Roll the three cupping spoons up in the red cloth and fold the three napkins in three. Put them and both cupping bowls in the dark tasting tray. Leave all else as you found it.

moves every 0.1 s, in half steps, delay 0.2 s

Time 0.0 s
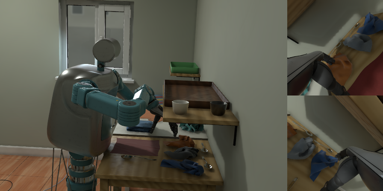C512 R528635665500600500598500482096t515488623i521606624m504606625e487594598 L533654747500600500402500518096t515512623i521394624m504394625e487634816

hold
R502508502500498498500t500506501i500494501m500494500 L506500497500500498500t500494501i500506501m500506500
R505522503499498492500t500511501i500489501m500488500 L513502492499498494500t500489501i500511501m500512500
R509538505498496488500t500511501i500488501m500488500 L520502487498496488500t500489501i500512501m500512500
R513550506498494484500t500512500i500489500m500488500 L528502484498494484500t500488500i500512500m500512500
R517552508497492480500t500512500i500489500m500488500 L534504483498494482500t500488500i500511500m500512500
R521548509499492478500t500512500i500489500m500488500 L538504483498494482500t500488500i500510500m500512500
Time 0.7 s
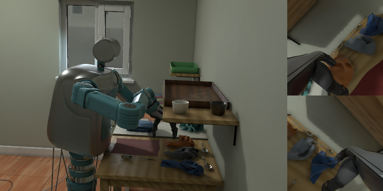C512 R530640666506600499599494484079t515499624i521593626m504594625e487597598 L536654745506600499401506516079t515501624i521407626m504406625e488635814

R524540511499492480500t500512500i500489500m500488500 L538504483498494484500t500488500i500511500m500512500
R526534511498492482500t500511500i500489500m500488500 L538504483498494484500t500489500i500511500m500512500
R530526510498492486500t500510500i500488500m500488500e501512506 L538504483498494486500t500490500i500512500m500512500
R534520509499494490500t500509500i500494500m500495500e505504507 L540504484498496488500t500491500i500506500m500505500
R538516509501494494500t500503500i500495500m500496500 L542504484499498492500t500497500i500505500m500504500
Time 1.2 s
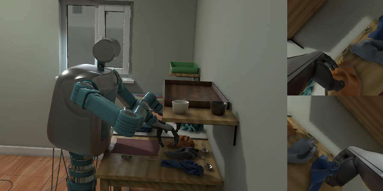C512 R537651669523597498597477492042t515518624i521575626m504575625e486605599 L547655740520598498403520510042t515482625i521425626m504425625e489639809

R542516510501494494500t500503500 L540504484499498492500t500497500
R546514510499494494500t500502499i500496499 L540502484499498492500t500498499i500504499
R550512509499494494500t501509498i500493498m500496499 L542504486499496492500t500491498i500507498m500504499
R554510511501496494500t500501500i500501500m500499500 L542504486499496492500t500499500i500499500m500501500
R556508510501496494500i500503501e515500518 L542504486499498492500i500497501
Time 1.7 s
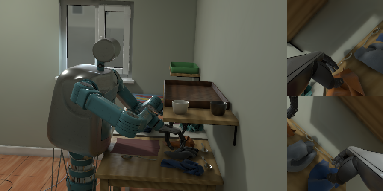C512 R547655671529596499596471496029t515524624i521568625m504569625e487607602 L557656736527596498404527508029t515476624i521432625m504431625e492641803

R554506511501494496500e517496518 L539504489499498494500
R550504509499494496500i500501500m500501500e514496516 L535502489499498494500i500499500m500499500
R539502507499496496500e510500515 L529502490
R531500504e508500511 L522502495499498496500
R519500503e505500507 L512500498
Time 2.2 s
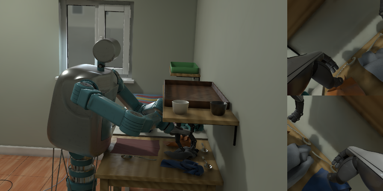C512 R561657674532595500595468501028t515525624i521568626m504568625e491607607 L568657733532595498406532505028t515474624i521432626m504432625e496642797

R508500501502500498500 L506500497500500498500
hold
hold
hold
hold
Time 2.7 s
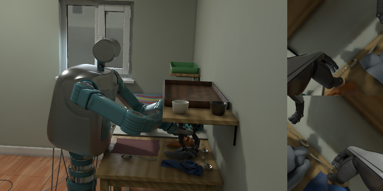C512 R565657674534594501594466501028t515525624i521568625m504568625e492607609 L571657732534594498406534505028t515475624i521432625m504432625e497642796

R500500500e490528501
Re480554505
R500502500e475566508
Re473566512
Re472564518
Re471564522
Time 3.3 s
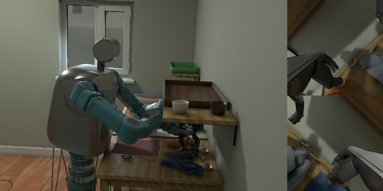C512 R565657674534594501594466501028t515525624i521568625m504568625e489616609 L571657732534594498406534505028t515475624i521432625m504432625e497642796

Re472562528
Re470560532
Re476546528
R500500500
hold
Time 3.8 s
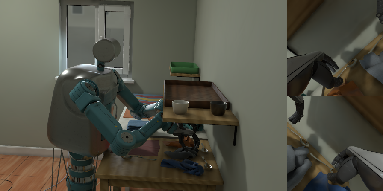C512 R565657674534594501594466501028t515525624i521568625m504568625e482632616 L571657732534594498406534505028t515475624i521432625m504432625e497642796

hold
hold
R510500501498498502500 L508500501500500502500
R522500501499498504500 L518500500501500504500
R532502500501498506500 L528502498501500506500
R536504499501500508500 L534504497501500508500e524486487
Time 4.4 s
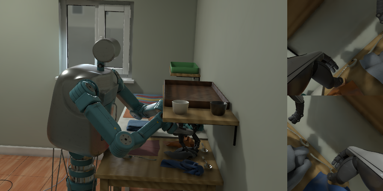C512 R566657674533594501594467502028t515525624i521568625m504568625e481635618 L571657732534594498406534505028t515475624i521432625m504432625e497641795

R538506499499500508500 L536506495499500510500e526484486
R536508501499498510500 L534508495499500510500
R534510499499498510500 L532510498499500510500
R532512500499498508500 L530512498501500508500
R531512502499498508500 L530514498501500508500
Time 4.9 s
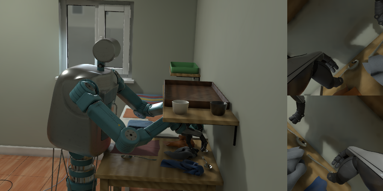C512 R575659674526596501596474503028t515525624i521568625m504568625e487631622 L579659731526596499404526505028t515475624i521432625m504432625e503638792

R528516500499498510500 L526516498501500510500
R526516500499500510500 L526516498499500510500
R524518499499500510500 L524518499499500510500
R522522501499500510500 L524522499500500512500
R520528501500500512500 L522528499502500512500
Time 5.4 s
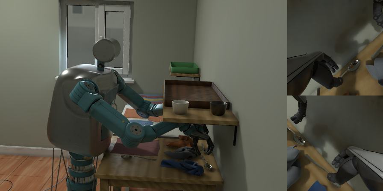C512 R582663674517599500598483505028t515525624i521568625m504568625e492627628 L586663731518598499402518505028t515475624i521432625m504432625e507636787

R516532500499500510500 L516532500501500510500
R510532501501500508500 L508532501501500508500
R502530500 L504528497
R500524500 L502522500
R500520500 L500518500
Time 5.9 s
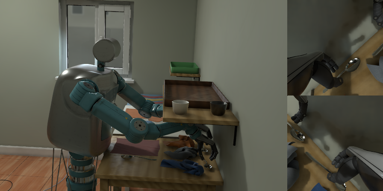C512 R586669674508600500600492505028t515525624i521568625m504568625e496624635 L591669731508600500400508505028t515475624i521432625m504432625e510635782

R500514500 L500514500
R500508500
hold
R500500500 L500500500
hold
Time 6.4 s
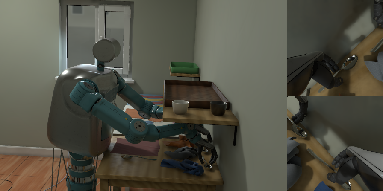C512 R587675674507600500600493505028t515525624i521568625m504568625e495625637 L591674730507600500400507505028t515475624i521432625m504432625e509636781

hold
Rt500505500i500495500m500495500 Lt500495500i500505500m500505500
hold
Rt500505500i500495500m500495500 Lt500495500i500505500m500505500
Rt500504500i500495500m500495500 Lt500496500i500505500m500505500
Rt500504500i500495500m500495500 Lt500496500i500505500m500505500
Rt500504500i500495500m500495500 Lt500496500i500505500m500505500
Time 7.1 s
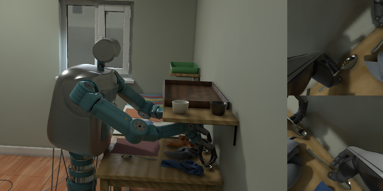C512 R587675674507600500600493505020t515529624i521564625m504564625e495625637 L591674730507600500400507505020t515471624i521436625m504436625e509636781

Rt500504500i500495500m500495500 Lt500496500i500505500m500505500
Rt500504500i500495500m500495500 Lt500496500i500505500m500505500
Rt500504500i500494500m500495500 Lt500496500i500506500m500505500
Rt500504500i500494500m500495500 Lt499500500i500506500m500501500
Rt500501500i500498500m500498500 Lt500495498i500503498m500502498
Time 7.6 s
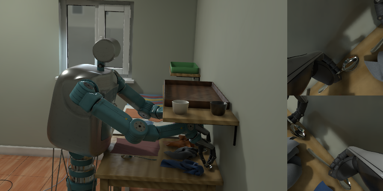C512 R587675674507600500600493505006t516535624i521557626m504557626e495625637 L591674730508600500400508505007t515465624i521443626m504443626e509636781

Rt500506498i500496498m500499499 Lt501488496i499505497m500504498
Rt501512496i499492496m500497498 Lt502483494i499506496m500505497
Rt502517493i499493496m500496497 Lt501486495i499506497
Rt502514494i499496497 Lt501490496i500507497m500503499
Rt503515494i500494497m500495498 Lt500507502i501497501m500499502
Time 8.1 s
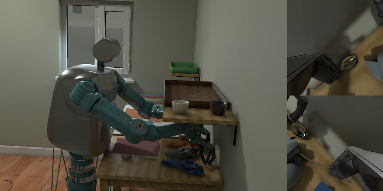C512 R587675674507600500600493505000t515539624i521548625m504552625e495625637 L591674730508600500400507505000t515458623i521449624m504448624e509636781

Rt503515495 Lt500503501i500499500m500497501
Lt501496499i499504499m500499500
Rt504515495m501497499 Lt502488496i499508497m500503498
Lt502487496i499508497
hold
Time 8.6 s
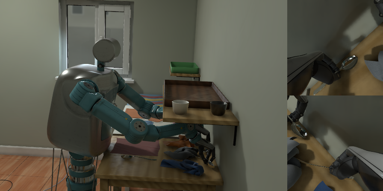C512 R587675674507600500600493505000t514541623i521547624m504549624e495625637 L591674730507600500400507505000t515460623i521447625m504447625e509636781

Li500508497
Lt501494498i500505498m501500500
Lt501501500i500501500m500498501
Lt500507501i500495500m500494501
Lt500513501i500490500m500489501
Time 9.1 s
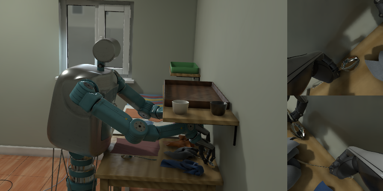C512 R587675674507600500600493505000t514541623i522547624m505550625e495625637 L591674730508600500400507505000t515456623i521448625m504449624e509636781

Lt500512501i500489500m500489501
hold
hold
hold
hold
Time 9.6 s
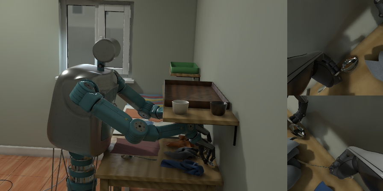C512 R587675674507600500600493505000t514541623i522547624m505550625e495625637 L591674730508600500400508505016t515469624i521438625m504437625e509636781

hold
Rt505515494m500496498
hold
hold
hold
L498498502498504502500
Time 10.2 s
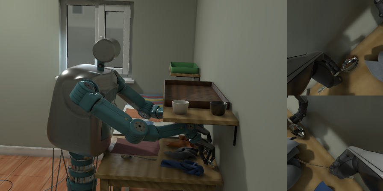C512 R587675674507600500600493505000t515541623i522547624m504549624e495625637 L591674730508600500400508505020t515471624i521436625m504436625e509636781

L499496504499508504500
L499494504499510504500
L499496504500508502500
L498498502500506502500
hold
L500500500500500500500
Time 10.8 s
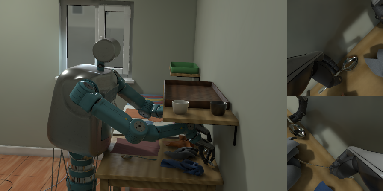C512 R587675674507600500600493505000t515541623i522547624m504549624e495625637 L591673731505600499401505511020t515471624i521436625m504436625e509635783

hold
Rt506515495 L500500500
Lt500495500i500504500m500505500
hold
Lt500495500i500504500m500505500
Lt500496500i500504500m500506500
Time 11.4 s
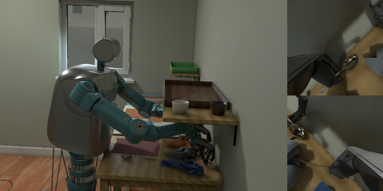C512 R587675674507600500600493505000t515541624i522547624m504549624e495625637 L591673731505600499401505512016t515469624i521438625m504438626e510635783

Lt500496500i500504500m500505500
Lt500496500i500504500m500506499
Lt500496500i500504500m500506499
Lt500501500i500504500m500501500
Li500505500
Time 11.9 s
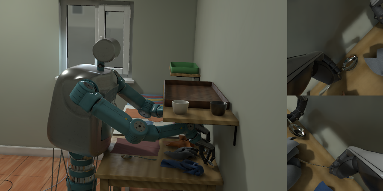C512 R587675674507600500600493505000t515541624i522547624m504549624e495625637 L591673731505600499401505512004t515463624i521443625m504445626e510635783

Lt500496499i500501500m500502499
Lt501491498i500502499m500504499
Lt501487496i500504497m500504498
Lt501487496i500506497m500505498
hold
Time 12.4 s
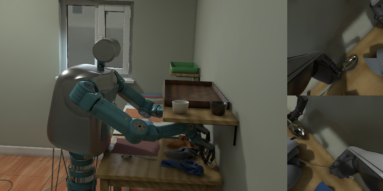C512 R587675674507600500600493505000t515541624i522547624m504549624e495625637 L591673731505600499401505512002t515463625i521446625m504446626e510635783

Lt501493498i499503499m500504498
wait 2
R500496500500504500500 L500498500
R502492500500506498500 L500494500500500498500
R502488500499508496500 L500490500
R500486498499510496500 L500490500500498498500m501501499
R499486496499512496500 L500488500500498498500t500496499
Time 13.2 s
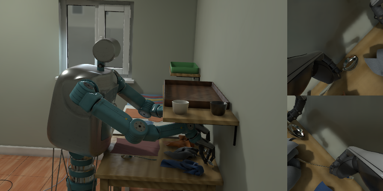C512 R587674674507600500600493503000t515541624i522547624m504549624e495625637 L591673731505600499401505512000t515461624i520446625m504447625e510635783

R500486498499512496500t507515494m500496498 L500488500t500495498i500503499m500501500
R502488500499510496500 L500488500499500496500t501494498i500504499
R502488500499510496500 L500488500t501493497i500505498
R500490500499508496500 L500492500500498498500t501493498
R500492498497506496500 L500494502m500502499
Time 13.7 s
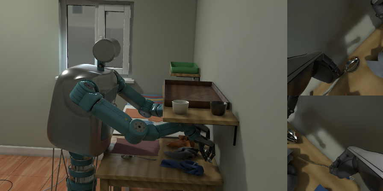C512 R587671674511599499599489494000t516541624i522547625m504549624e495626637 L591670731507600499401507511000t515457623i521447625m504450624e510634784

R500496498498504498500 L500496500t500497499i500503499m500501500
R500498500500502500500 Lt501500500i500501500m500499500
Lt500499500
Lt500499500
hold
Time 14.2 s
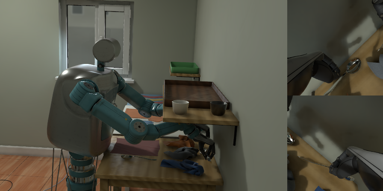C512 R587669674514599498598486488000t516541624i522547625m504548624e495626637 L591668731508600499401508510000t515458624i521447625m504450624e510634784

R500498498 L500500498t500502500i500499500m500497501
R497496496499500496500 L499500492t500514501i500487501m500485502
R497490494499500494500 L498500486500498500500t500527501i500479501m500472501
R495488491499502492500 L498500482500496500500t500528500i500476500m500472500
R494484489499502490500 L500500482500494500500i500481499m500483499
R492486489499502490500 L497500480m500492499
R493484491499502490500e493504477 L499498480502496500500i500495500m501494500
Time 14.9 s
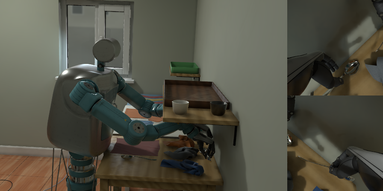C512 R587667673517599497598483488000t516541624i522547625m504548624e494627635 L590668729508600499401508509032t515477625i521431626m504428626e510635782

R491486491499502490500 L501498480502496502500t500502500
R491486491499502490500t505515494i498494497m501496497 L501498480500496502500m501495500e510492483
R491488491499502492500 L501498480500496502500
R491488491499502492500 L501498482
R490486489499500490500i500495498m500499500 L501500482500498502500m501496499
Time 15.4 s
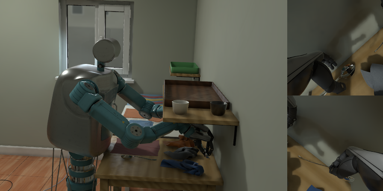C512 R585663670527596496595473486000t516541624i521548625m504548624e491629629 L589668724508600500400508504059t515491624i521416625m504417626e511635778

R489486491499500490500 L501502482
R487488492499500490500 L501502480
R485490492499500490500 L502504484500502502500
R485490492499500490500 L502506486501502504500
R485490494499500492500 L503510490
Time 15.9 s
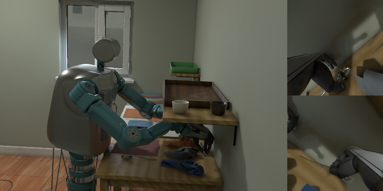C512 R582659667535594495592465486000t516542624i521548625m505549624e488631625 L589668720507600500400507501060t515491624i521416625m504416625e512634774

R487492494499500492500 L503514495m501497500
R489494493 L504516499
R491498495499500496500 L504518501
R494498497 L504518501
R495500497500500498500 L504516501m501497500
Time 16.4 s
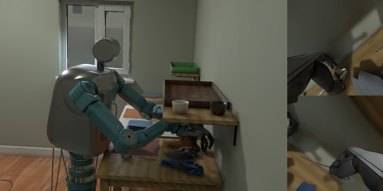C512 R578656666542591494590458486000t516542624i521548625m505549624e484633621 L589671718507600500400507502060t515491624i521416625m504416625e512635772

L504512501m500497501
R500500500
Lm500498500
L502504502
hold
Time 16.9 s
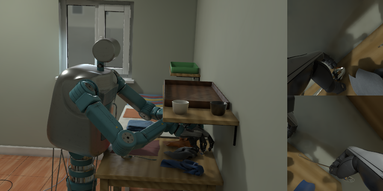C512 R577656665543590493589456486000t516542624i521548625m505549624e483634620 L589673718507600500400507502061t515491624i521416625m505415626e511635771

Lm500499500
hold
Lt500494500i500505500m499505500
hold
Li500505500m500505500
Lt500496500i500505500m500506500
Lt500496500i500505500m500506500
Lt500496500i500505500m500506500
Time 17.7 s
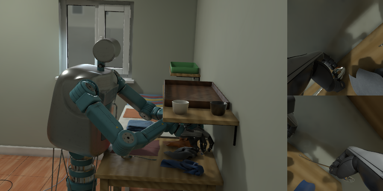C512 R577656665543590493589456486000t516542624i521548625m505549624e483634620 L589674718506600500400506502050t515486624i521421625m504420626e511635771

Lt500496500i500505500m500506500
Lt500496500i500505500m500506500
Lt500496500i500505500m500506500
Lt500496500i500505500m500506500
Lt500496500i500506500m500506499
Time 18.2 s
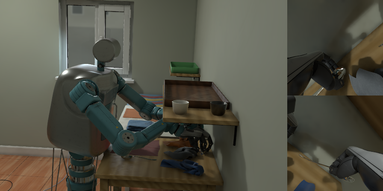C512 R577656665543590493589456486000t516542624i521548625m505549624e483634620 L589674718505600500400505502037t515481624i521428626m504428626e511635771

Lt500496500i500506500m500506499
Lt500496500i500506500m500506500
Lt500495500i500506500m500505500
Lt499500500i500506500m500499500
Lt500501500i500506500
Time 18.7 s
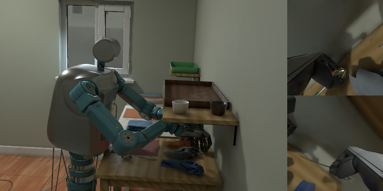C512 R577656665543590493589456486000t516542624i521548625m505549624e483634620 L589674718505600500400505502023t515476625i521437626m504438626e511635771

Lt500495499i500502499m500502499
Lt501489498i500504498m500505499
Lt501485496i500506496m500507498
Lt501487497i499506498
Li499505499m500503499
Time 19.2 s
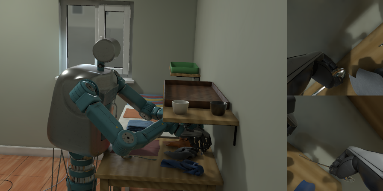C512 R577656665543590493589456486000t516542624i521548625m505549624e483634620 L589674718505600500400505502014t515471624i521443625m504441625e511635771

hold
Rt504515494i499495497 Li500506498m500503500
Lt501494498i500507497m500504499
hold
Lt501493498i500506498
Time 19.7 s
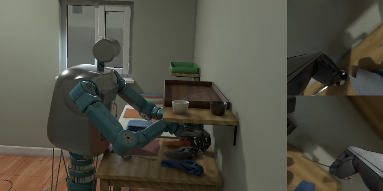C512 R577656665543590493589456486000t516542624i521548625m505548624e483634620 L589674718506600500400506502002t516463622i520447624m504445624e511635771

hold
L500500500
L500494500500500498500i499507498m500503499
L500484500
L500476502499498496500
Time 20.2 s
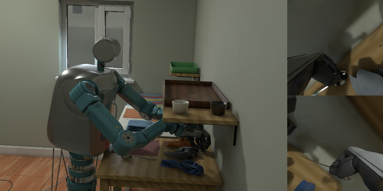C512 R577656665543590493589456486000t516542624i521548625m505548624e483634620 L589674718505600500400505502001t516462622i521448624m504446624e511635771

L501470504499498494500t501493498m501503499
L499470504501500492500i500506497
L499470506501500492500
L497474506501502490500t501492498
L495474509498502488500i499506498
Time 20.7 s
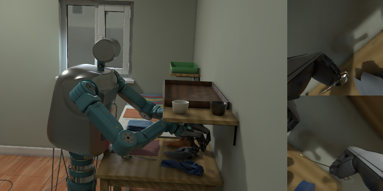C512 R577656665543590493589456486000t516542624i521548625m505548624e483634620 L589668718510600500400510502000t516462623i521449624m504448624e511635773

L490476514500502486500
L488476516500502486500
L486478516500504486500
L486482516498504486500e489504536
L488486516501502490500
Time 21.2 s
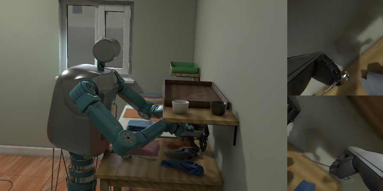C512 R577656665543590493589456486000t516542624i521548625m505548624e483634620 L588661721520598500402520503000t516462623i521449624m505448624e509636779

Rt503516494m500497498 L489490512501500494500
L495494505499500496500
hold
L500500502
hold
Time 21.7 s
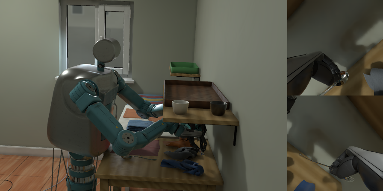C512 R577656665543590493589456486000t516542624i521548625m505548624e483634620 L585657724529596499404529505000t516462623i521449624m505448624e507637785

L500500500
R496498501500502500500 L498496500502502500500
R488496504500504500500 L497492505506502499500
R481494509500506500500 L491488509510502499500i499508497m500503500
R473494512500506500500 L488484512512504498500
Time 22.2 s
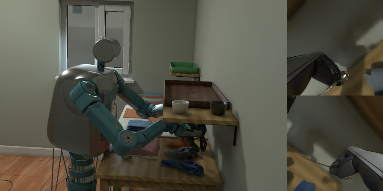C512 R577656665543590493589456486000t515542624i521548625m505548624e483634620 L585657725529596499405529505000t516462623i521449624m505448624e507637785

R469494512500508500500 L486484514514504498500
R469494512498508500500 L484486516514504498500t502490497i500508497
R470496514498508500500e497504506 L482490515510504501500
R470498516500506500500 L480492515
R472498518500504500500 L478494517502502502500
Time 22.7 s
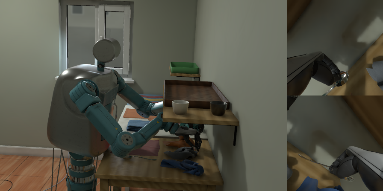C512 R570654668543590491588456480000t515542624i521548625m505548624e481637621 L582653728531595508405530511000t515462623i520450625m505449625e507636788

R472498518500504500500 L478494517502502502500
R472498518500504500500 L478494517503502504500
R470498518500504500500 L476494515503502504500
R470498518500506500500 L474496516503502504500
R472498520 L472496516503502504500
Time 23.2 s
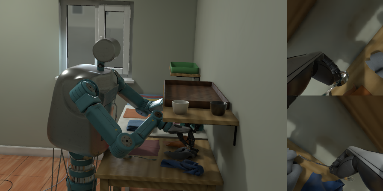C512 R563654672543590489586456477000t515542624i521548625m505548624e480639624 L576652733530595510405528514000t516462623i521450625m505449625e505635793

R475500522500504502500 L474496516502502502500
R478500519 L476498515502502502500
R482500517498504500500e504502512 L479500511
R486498512 L483500508
R491498507500502500500 L489500506500500502500
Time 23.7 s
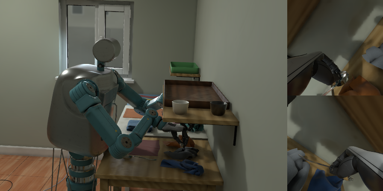C512 R556653677542590487586456473000t515542624i521548625m505548624e479641628 L570651737528595511405526517000t516462623i521450625m505449625e502635798

hold
hold
hold
B497500501
B487500505
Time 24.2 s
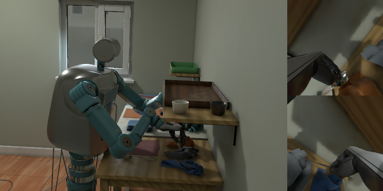C512 R554653679542590486585456472000t515543624i521548625m505548624e480642629 L567651738527595512405525517000t516462623i521450625m505449625e501635800

B473501510
B460501515
B450501518
Lm500503499 B443500520
B440500522
